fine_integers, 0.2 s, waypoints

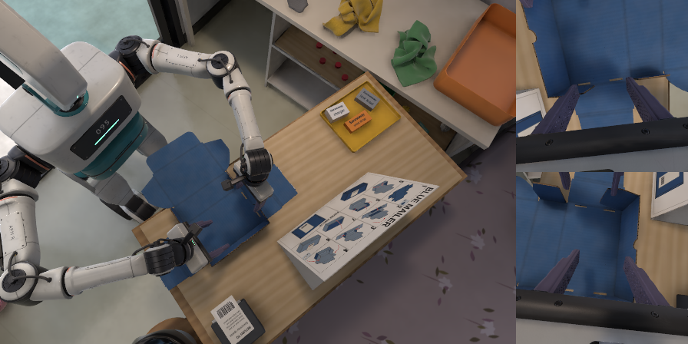R 568 -52 105, 18 50 -85, 95 -32 1, 80. L 577 107 99, 0 -13 -99, -95 32 -4, 85. Base. Camera 698 -98 1113, -13 27 -95, 82 57 5
56764,-5173,10540,-22341,-16055,-6458,7977,57740,10708,9913,17819,-24915,1661,8511,0,0,0

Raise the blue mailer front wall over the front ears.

60508,-5313,8950,-22475,-16211,-6083,7977,57794,10856,8424,17746,-24720,1141,8608,0,7,5
